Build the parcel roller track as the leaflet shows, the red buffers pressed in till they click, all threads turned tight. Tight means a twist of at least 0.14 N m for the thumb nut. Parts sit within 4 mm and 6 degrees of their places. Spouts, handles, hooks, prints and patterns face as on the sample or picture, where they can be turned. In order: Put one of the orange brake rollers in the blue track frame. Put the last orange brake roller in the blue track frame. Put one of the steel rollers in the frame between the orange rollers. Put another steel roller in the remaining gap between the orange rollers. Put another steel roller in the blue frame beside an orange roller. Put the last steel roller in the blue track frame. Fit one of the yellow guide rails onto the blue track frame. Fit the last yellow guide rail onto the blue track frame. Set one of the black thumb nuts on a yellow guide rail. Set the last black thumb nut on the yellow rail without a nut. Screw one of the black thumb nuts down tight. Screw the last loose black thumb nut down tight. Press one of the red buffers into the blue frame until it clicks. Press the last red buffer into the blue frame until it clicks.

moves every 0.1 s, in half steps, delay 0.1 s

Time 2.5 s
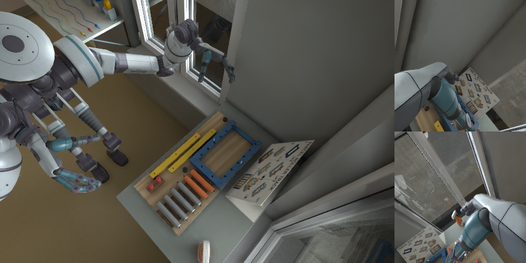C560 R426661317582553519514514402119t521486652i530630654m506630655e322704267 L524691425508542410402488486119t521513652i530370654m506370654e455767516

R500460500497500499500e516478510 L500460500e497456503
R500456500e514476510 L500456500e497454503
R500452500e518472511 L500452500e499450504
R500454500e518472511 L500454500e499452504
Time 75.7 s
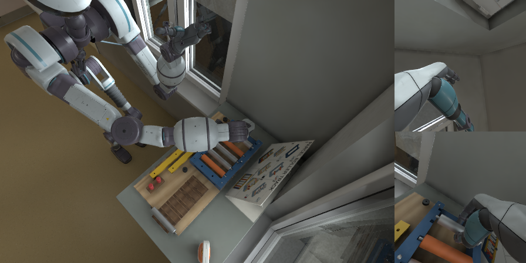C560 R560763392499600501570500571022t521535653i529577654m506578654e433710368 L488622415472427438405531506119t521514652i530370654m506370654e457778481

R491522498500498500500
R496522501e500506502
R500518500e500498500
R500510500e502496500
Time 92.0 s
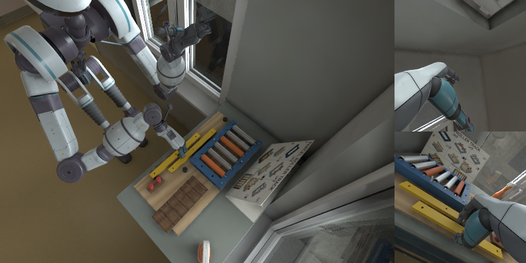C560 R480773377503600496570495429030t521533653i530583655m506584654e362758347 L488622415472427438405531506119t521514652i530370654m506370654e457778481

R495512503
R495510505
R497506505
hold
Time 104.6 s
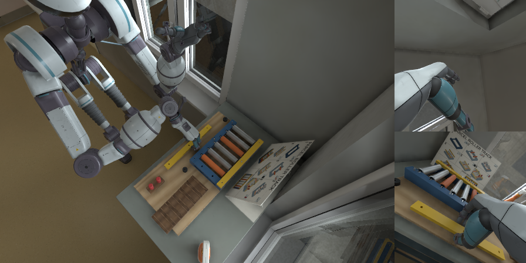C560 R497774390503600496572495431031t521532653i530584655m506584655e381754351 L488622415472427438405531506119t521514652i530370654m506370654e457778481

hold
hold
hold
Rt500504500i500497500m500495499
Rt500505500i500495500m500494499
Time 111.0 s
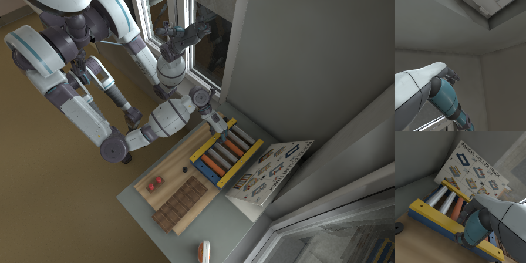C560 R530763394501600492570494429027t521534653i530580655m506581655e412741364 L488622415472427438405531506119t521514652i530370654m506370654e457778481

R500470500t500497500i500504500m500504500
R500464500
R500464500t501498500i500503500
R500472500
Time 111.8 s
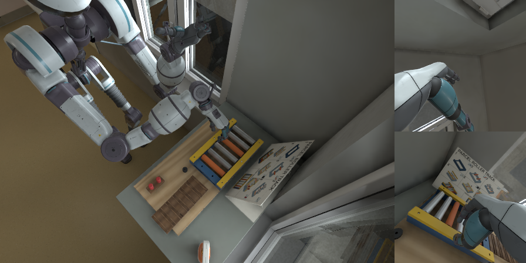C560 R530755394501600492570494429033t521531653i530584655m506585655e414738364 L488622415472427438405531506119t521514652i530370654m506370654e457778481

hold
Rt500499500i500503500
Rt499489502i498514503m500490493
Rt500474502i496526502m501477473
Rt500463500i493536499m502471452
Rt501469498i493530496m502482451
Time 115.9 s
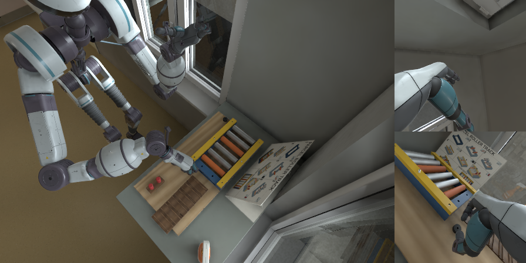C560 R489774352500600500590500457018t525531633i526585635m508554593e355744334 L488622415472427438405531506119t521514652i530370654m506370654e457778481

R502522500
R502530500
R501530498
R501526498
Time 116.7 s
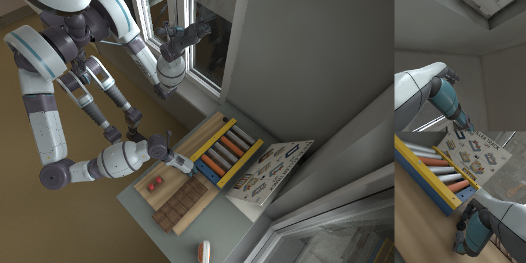C560 R489781352500600500590500457018t525531633i526585634m508554593e354747336 L488622415472427438405531506119t521514652i530370654m506370654e457778481

Rt500501500i500499501
Rt499505500i500496501
hold
Rt500504500i501495500
Ri500495500
Ri500495500
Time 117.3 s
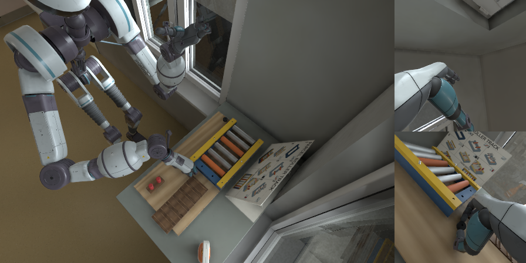C560 R489781352500600500590500457011t524536633i526581635m508554593e354747336 L488622415472427438405531506119t521514652i530370654m506370654e457778482

Rt500498500i500499500
Rt500500499i500499499m500500498
Rt501504498i501497498m500499496
hold
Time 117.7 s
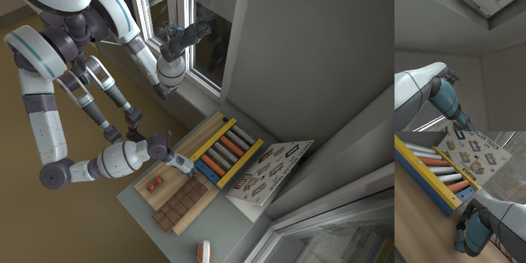C560 R489781352500600500590500457012t524535633i526579635m508554593e354747336 L488622415472427438405531506119t521514652i530370654m506370654e457778481

Rt501506499i501495499m500500496
Rt500505499m500500496
R500500500m500500496
R500496500i500495499m500500496
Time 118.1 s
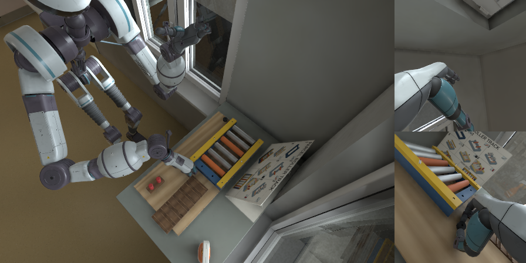C560 R489782352500600500590500457009t524537633i527578634m508554587e354747336 L488622415472427438405531506119t521514652i530370654m506370654e457778481

R500486500t501505498m501500496
R500466500i501494498m501500496
R502444500
R502418500m500501497e517466479
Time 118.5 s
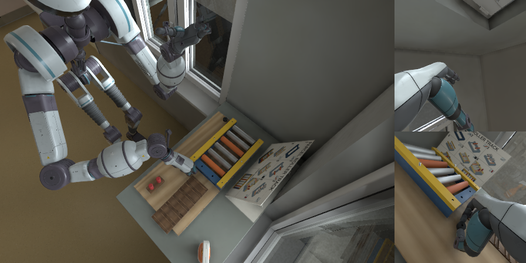C560 R489777352500600500590500457009t524537633i526578635m509554581e355745335 L488622415472427438405531506119t521514652i530370654m506370654e457778481

R508402500500498500500
R540414502500488500500
R576442505502478501500
R605472508502470501500
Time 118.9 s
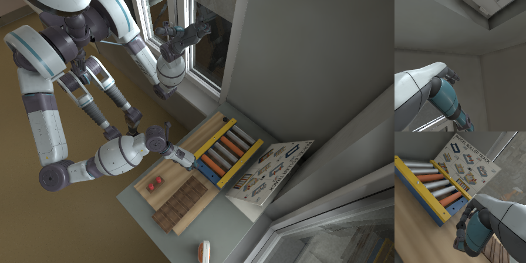C560 R494760352500600500593500462009t524537633i526578635m509555579e365738332 L487622415472427438405531506119t521514652i530370654m506370654e457778481

R617490507500468500500
R622502508500466498500
R620500508500466498500e598468528
R619500506500466498500e599464532
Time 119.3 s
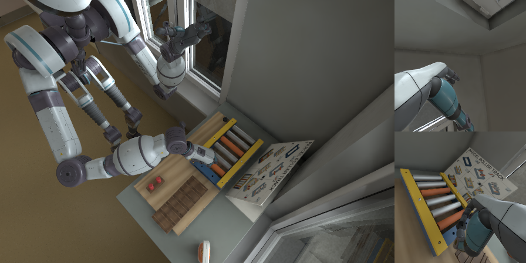C560 R517758354499600500599501484009t524537633i527578635m509555579e386732337 L488622415472427438405531506119t521514652i530370654m506370654e457778481

R621498506499466496500e603460539
R622502508499466496500
R620500508499468496500
R609502507500470498500
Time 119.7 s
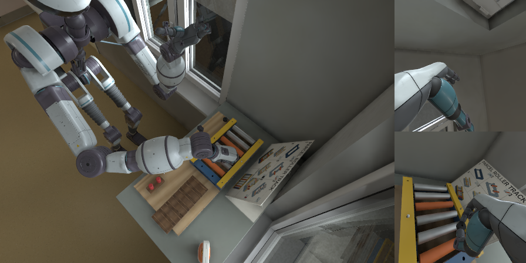C560 R539758356499600500600501506009t524537633i527578635m509555579e402726343 L488622415472427438405531506119t521514652i530370654m506370654e457778481

R594504505500474498500
R565514502500482498500
R535526501500490498500
R514528498
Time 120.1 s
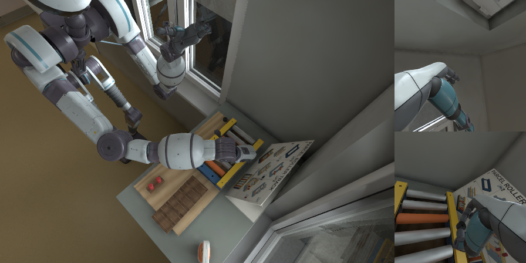C560 R558759357499600501597501524009t524537633i527578635m509555579e422716356 L488622415472427438405531506119t521514652i530370654m506370654e457778481

R503520497
R500512500
hold
hold
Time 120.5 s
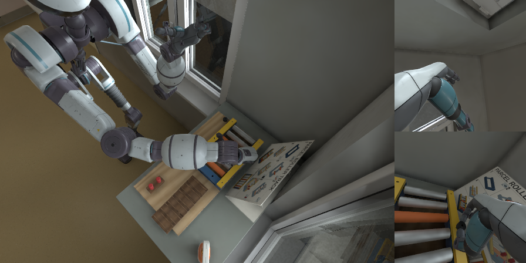C560 R560763357500600500597500526009t524537633i527578635m509555579e424717359 L488622415472427438405531506119t521514652i530370654m506370654e457778481

hold
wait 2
R500502502
R503506505
R503510505
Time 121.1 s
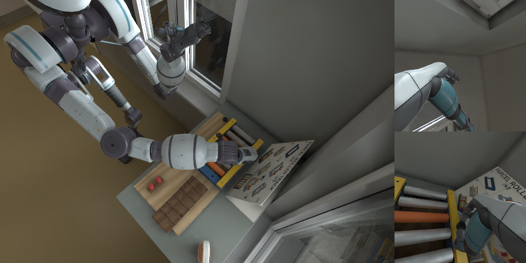C560 R560763357500600500597500525009t524537633i527578635m509555579e423717359 L488622415472427438405531506119t521514652i530370654m506370654e457778481

R501512504
R500512500
R500512500
R500512500
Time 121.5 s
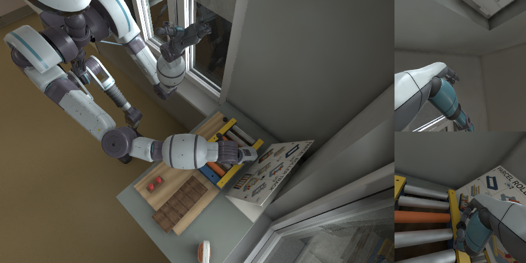C560 R560765358500600500597500525009t524537633i527578635m509555579e424718360 L488622415472427438405531506119t521514652i530370654m506370654e457778482

R500514500
R500514500
R500500500
hold
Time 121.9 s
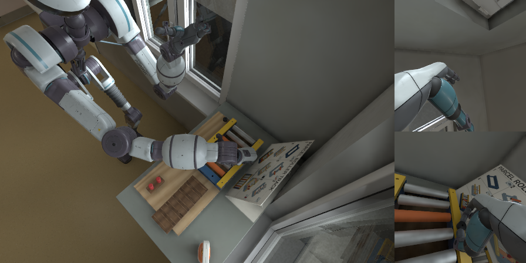C560 R560766358500600500597500525009t524536632i527577634m509555579e424718360 L487622415472427438405531506119t521514652i530370654m506370654e457778482

hold
hold
hold
hold
R500502500500514500500
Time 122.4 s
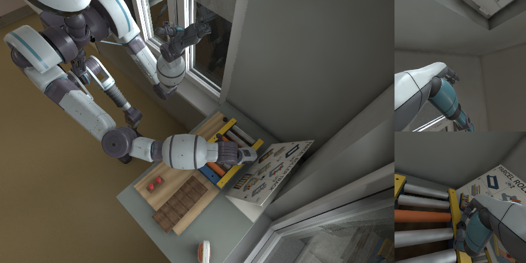C560 R560766358500600500597500525010t524536632i527577634m509555579e424718360 L488622415472427438405531506119t521514652i530370654m506370654e457778481

R500502500500526498500
R500502500500534498500
R500502500500534500500
R502502500500534500500
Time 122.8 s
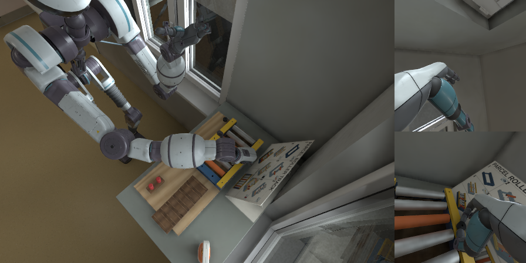C560 R560766358501600500599499511009t524536632i527577634m509555579e421721359 L488622415472427438405531506119t521514652i530370654m506370654e457778482

R502502500500534500500
R502502500498534500500
R502504499498534501500
R502504500500534500500
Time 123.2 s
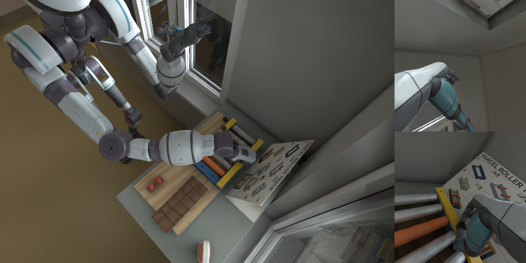C560 R560766358501600500599499487010t524536633i527577634m509555579e420723358 L488622415472427438405531506119t521514652i530370654m506370654e457778482

R502504500500532500500
R504504499500522502500
Re504492501
hold
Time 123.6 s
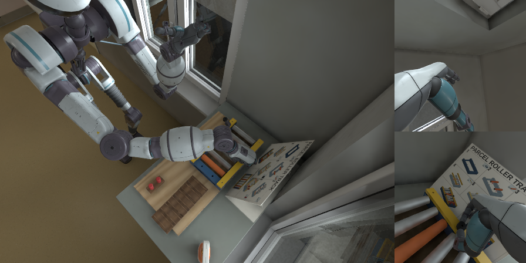C560 R560766358501600500594499467010t524536633i527577634m509555579e420724360 L487622415472427438405531506119t521514652i530370654m506370654e457778481

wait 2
R504502499t500503499i500498499
Rt500501500i500499500
R504500499t500499500i500501500
R502498500
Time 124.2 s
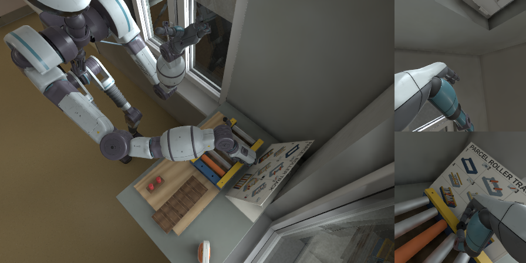C560 R560766358500600500594500466010t524535633i526577635m509555579e420723359 L488622415472427438405531506119t521514652i530370654m506370654e457778481

R502490500t500499500i500501500
R502476500t500499500i500501500
R501452506500496500500t500495500i499505500m500500501
R498438517500492500500i499506500m500499506
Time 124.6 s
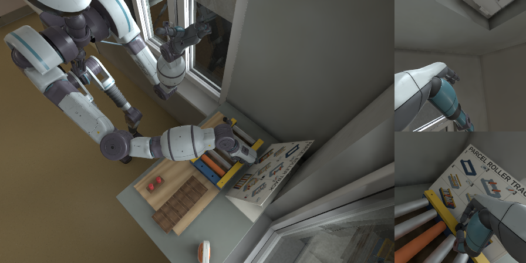C560 R560762358500600500594500467014t524533633i526580635m509555579e421721358 L488622415472427438405531506119t521514652i530370654m506370654e457778481

R492450550500482500500t500498500i499505500m500500507
R486474580500470500500m500500508
R482494598500462500500m499500507
R482496600500460502500i500501501m499500506e497510503
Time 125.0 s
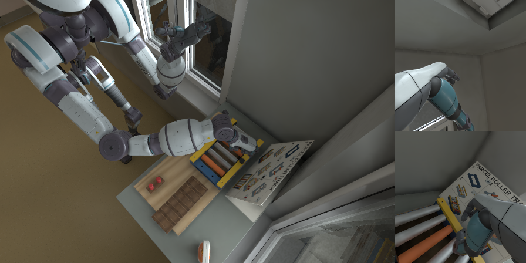C560 R558755369501600500598499481019t524530633i525585635m509554588e420721357 L488622415472427438405531506119t521514652i530370654m506370654e457778481

R483500602500460502500e500508506
R483500603500460502500m500500502e503508512
R483502603502460501500e506512515
R483500603502460501500e508510516
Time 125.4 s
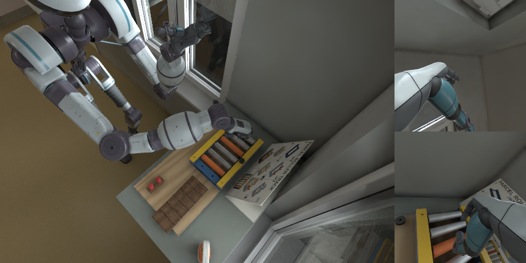C560 R554754390500600499600500509019t524531633i525585636m508554592e420723359 L488622415472427438405531506119t521514652i530370654m506370654e457778482

R483504602502460501500
R483502602502460500500
R483500602502462500500
R483504602500462502500
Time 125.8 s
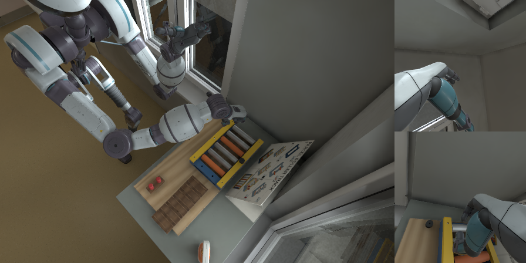C560 R550754413501600500592499539019t524531633i525585636m508554593e422726364 L488622415472427438405531506119t521514652i530370654m506370654e457778481

R484526591500466502500
R487550576500470502500
R491572544502482501500
R498574517e491528515
